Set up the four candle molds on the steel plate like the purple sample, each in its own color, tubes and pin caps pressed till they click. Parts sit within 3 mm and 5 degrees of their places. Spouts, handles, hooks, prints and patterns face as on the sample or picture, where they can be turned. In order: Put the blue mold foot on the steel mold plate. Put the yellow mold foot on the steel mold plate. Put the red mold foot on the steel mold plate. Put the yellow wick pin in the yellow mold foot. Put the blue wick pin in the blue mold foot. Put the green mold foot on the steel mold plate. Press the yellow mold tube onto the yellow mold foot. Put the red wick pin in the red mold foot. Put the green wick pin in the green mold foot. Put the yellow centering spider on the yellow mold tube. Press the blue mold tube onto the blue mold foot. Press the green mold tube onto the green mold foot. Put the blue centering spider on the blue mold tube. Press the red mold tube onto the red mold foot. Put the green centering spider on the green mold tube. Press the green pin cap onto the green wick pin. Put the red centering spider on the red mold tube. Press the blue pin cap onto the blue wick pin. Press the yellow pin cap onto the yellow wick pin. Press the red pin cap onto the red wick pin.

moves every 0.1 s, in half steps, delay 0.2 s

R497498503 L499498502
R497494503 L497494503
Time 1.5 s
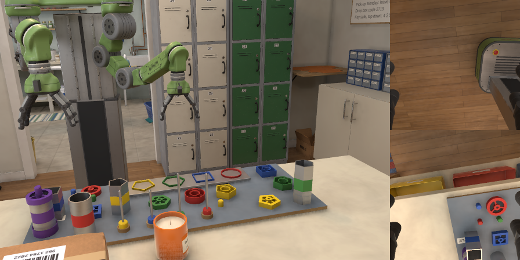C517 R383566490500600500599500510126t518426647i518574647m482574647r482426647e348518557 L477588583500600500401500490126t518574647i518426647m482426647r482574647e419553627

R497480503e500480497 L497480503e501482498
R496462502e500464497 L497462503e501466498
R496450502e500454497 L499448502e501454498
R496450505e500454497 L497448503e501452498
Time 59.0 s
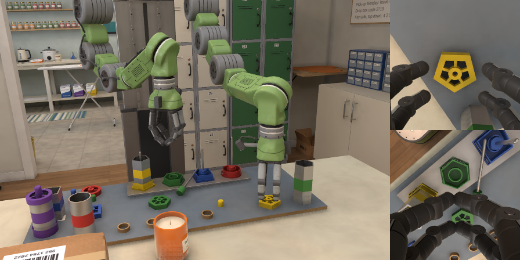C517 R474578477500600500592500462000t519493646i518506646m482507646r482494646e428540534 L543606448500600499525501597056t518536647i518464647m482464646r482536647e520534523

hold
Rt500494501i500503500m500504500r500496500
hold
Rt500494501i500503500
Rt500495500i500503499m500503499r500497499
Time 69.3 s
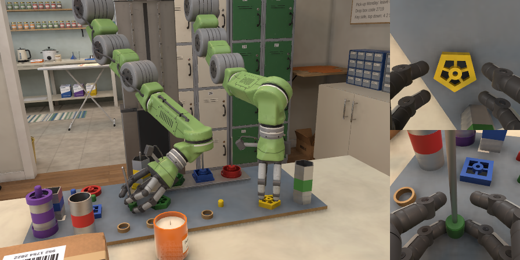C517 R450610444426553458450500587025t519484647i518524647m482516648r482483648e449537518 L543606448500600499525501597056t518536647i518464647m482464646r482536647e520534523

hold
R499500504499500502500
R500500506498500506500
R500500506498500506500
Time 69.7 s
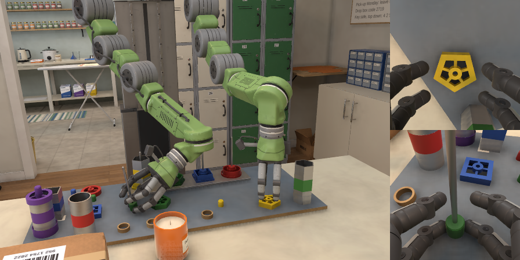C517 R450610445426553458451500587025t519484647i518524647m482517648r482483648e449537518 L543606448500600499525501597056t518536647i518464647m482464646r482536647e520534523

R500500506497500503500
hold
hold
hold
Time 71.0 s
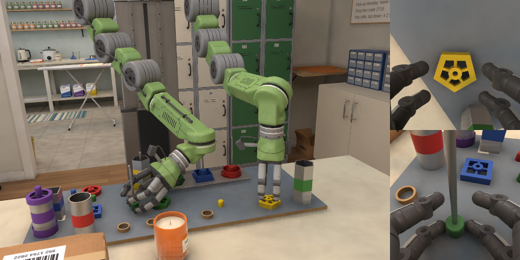C517 R451610445425550457450500587031t519481647i518527647m482519648r482481648e451537517 L543606448500600499525501597056t518536647i518464647m482464646r482536647e520534523

R493486502506500490500t500499500i500497500m500501500r500499500
R494480500511500478500i500496500m500498500r500502500
R496476502517502467500i500496500
R497472503522500461500i500497500
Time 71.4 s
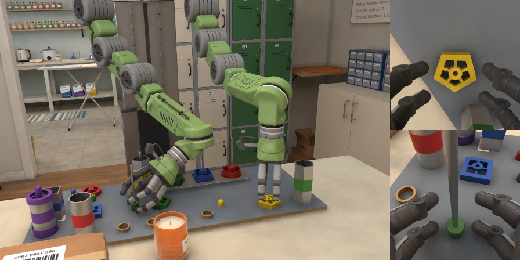C517 R451609445428556459451500587038t519475647i518529646m482527647r482472647e447539520 L543606448500600500525500597056t518536647i518464647m482464646r482536647e520534523

R497472503525500455500
R500474503527500452500
R503476503527500452500
R506480505527500452500
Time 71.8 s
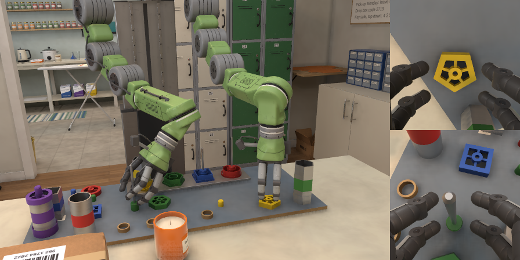C517 R451605445443576468451500587035t519475647i518525647m482525647r482475647e436541524 L543606448500600499525501597056t518536647i518464647m482464646r482536647e520534523

R508482506527502452500
R509482505524502457500
R506486505520500464500
R505490504515500473500
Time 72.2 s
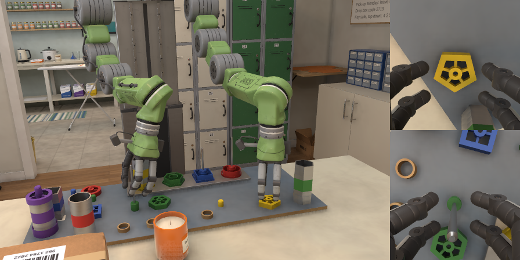C517 R454600447479597488451500587034t519475647i518525647m482525647r482475647e429539521 L543606448500600500525500597056t518536647i518464647m482464646r482536647e520534523

R503494503509500484500
R502498504504500493500
hold
hold
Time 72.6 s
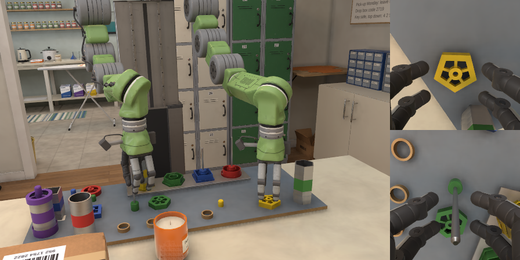C517 R456598447499600499451500587034t519475647i518525647m482525647r482475647e425538519 L542606448500600499525500597056t518536647i518464647m482464646r482536647e520534523

hold
Rt500505500i500495500m500495500r500506500
R497498503500498500500
Rt500506500i500495500m500495500r500506500
Rt500505500i500495500m500495500r500506500
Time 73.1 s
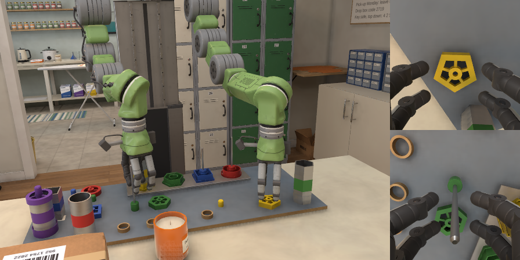C517 R456598448500600500451500587032t519476647i518524647m482524647r482476647e425538519 L543606448500600499525500597056t518536647i518464647m482464646r482536647e520534523

Rt500505500i500495500m500495500r500506500
Rt500505500i500495500m500495500r500506500
Rt500505500i500495500m500495500r500506500
Rt500505500i500495500m500495500r500506500
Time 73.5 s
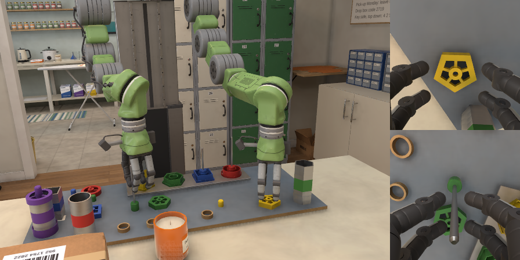C517 R456598448500600500450500587018t519484647i518518647m482518647r482484647e425538519 L542606448500600499525500597056t518536647i518464647m482464646r482536647e520534523

Rt500505500i500495500m500495500r500506500
Rt500505500i500495500m500495500r500506500
Rt500505500i500495500m500495500r500505500
Rt500500499i500499500m500495500
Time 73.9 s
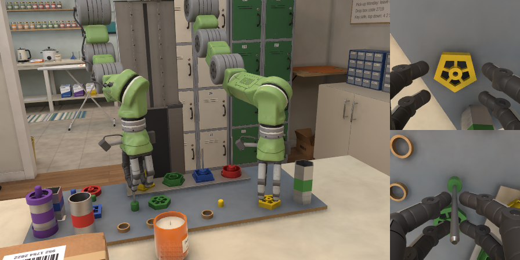C517 R456598448500600500450500587006t519490647i518512647m482512647r482491647e425538519 L543606448500600499525500597056t518536647i518464647m482464646r482536647e520534523

Rt500503498i500496498m500497499r500504498
R499500502t500507497i500490496m500493496r500509496
Rt500511495i500485493m500487493r500514492
Rt500512495i500484493m500486493r500515492
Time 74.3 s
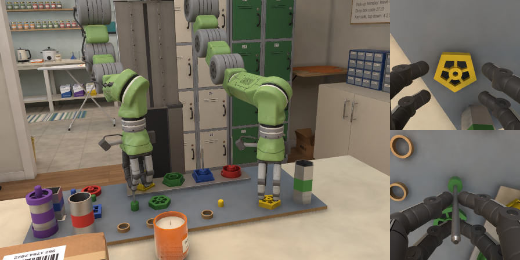C517 R456598448500600500450500587003t519491647i518510647m482508647r482494647e425538519 L543606448500600499525500597056t518536647i518464647m482464646r482536647e520534523

hold
R500494503i500484493
R500478506t500509496i500486494m500489495r500512494
R505462512500502500500t500505498i500490496m500493497r500508497
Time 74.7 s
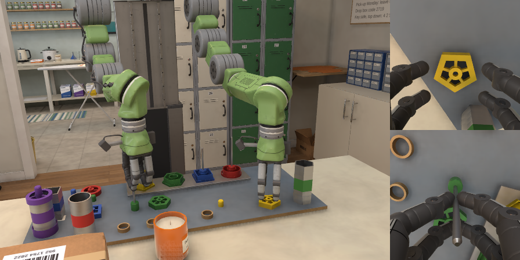C517 R456598448500600500450500587000t519493646i518510647m482507646r482496646e425538519 L543606448500600499525500597056t518536647i518464647m482464646r482536647e520534523

R517460530i500492497m500495498r500506497
R531466550t500505498
R544474572i500491496m500493497r500507496
R554480585t500507497i500489495m500492496r500509496
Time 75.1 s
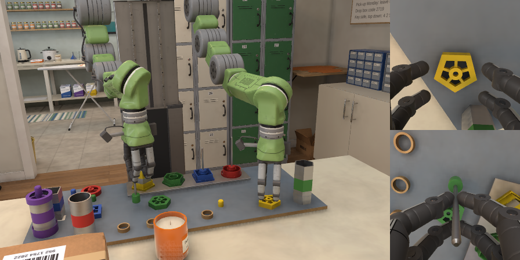C517 R457593449500600500451500587001t519493647i518510647m482507646r482496646e425536521 L542606448500600500525500597056t518536647i518464647m482464646r482536647e520534523

R558488592t500508497i500488495m500490496r500510496
R560492593t500509496i500487494m500489495r500512495
R554498585t500510495i500485493m500488494r500513493
R544502569t500511495i500484493m500486494r500514493
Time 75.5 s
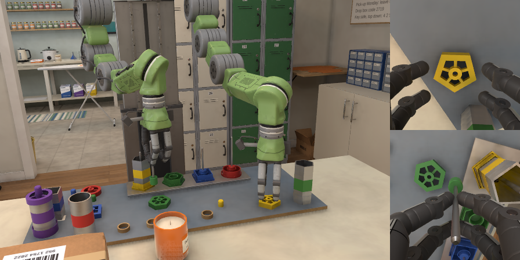C517 R469588467500600499451500587001t519493647i518510647m482507646r482496646e426538531 L543606448500600500525500597056t518536647i518464647m482464646r482536647e520534523

R529508549
R516510527t500509496i500486494m500488495r500512494
R505506512t500508497i500487495m500490496r500510495
Rt500505498i500492497m500494498r500506498
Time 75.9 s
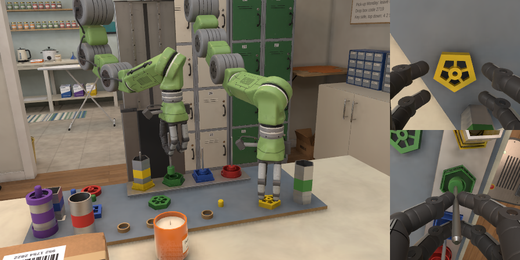C517 R479588482500600500451500587000t519493647i518510647m482507646r482496646e427540538 L543606448500600499525500597056t518536647i518464647m482464646r482536647e520534522

hold
R499498502r500506497
hold
hold
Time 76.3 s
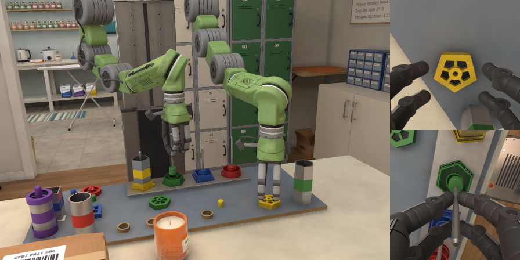C517 R480589483500600500451500587001t519493647i518510647m482508646r482496647e427541539 L543606448500600500525500597056t518536647i518464647m482464646r482536647e520534522

R499500502
hold
hold
R499498502
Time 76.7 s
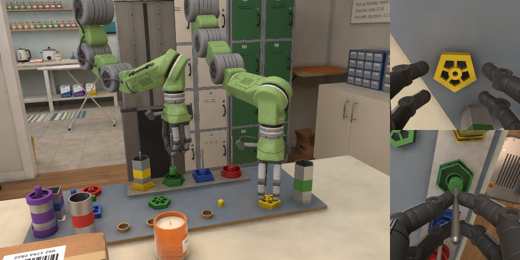C517 R480589483500600500451500587001t519493647i518510647m482508646r482496646e427541539 L543606448500600499525501597056t518536647i518464647m482464646r482536647e520534523

hold
hold
R499502502 L497508503
R497506500 L497520503
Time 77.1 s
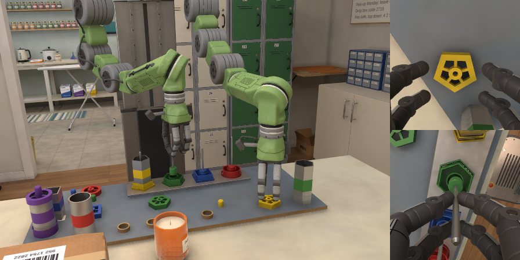C517 R480589483500600500451500587001t519493647i518510647m482508646r482496646e427541539 L543606448500600499525500597056t518536647i518464647m482464646r482536647e520534522

R497510500 L497526503
R499512502 L497526503
R499514502 L499520502500500500500
R499514502 L499514504
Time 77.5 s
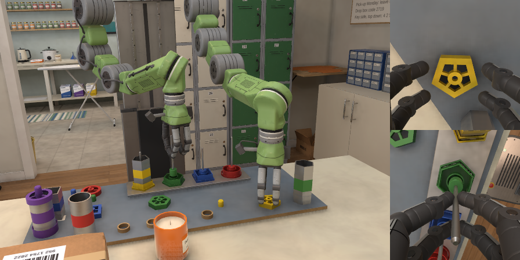C517 R480591483500600500451500587001t519493647i518510647m482508646r482496646e427541538 L542610448500600500525500597056t518536647i518464647m482464646r482536647e520534522

R497512503
R497510503 L499500504
L499498502
hold
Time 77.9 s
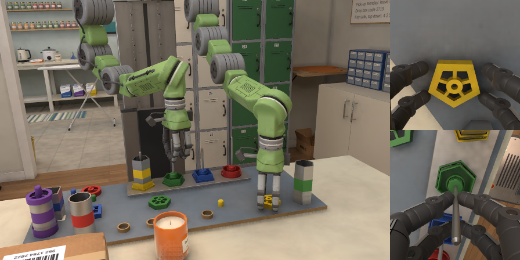C517 R480594483500600500451500587001t519493647i518510647m482508646r482496646e427543539 L542613448500600500525500597056t518536647i518464647m482464646r482536647e521534521

Rt500506497i500490496m500492496r500508496
Rt500505497i500492496m500494497r500507497
hold
Rt500505498i500492497
R499500502
L499498502
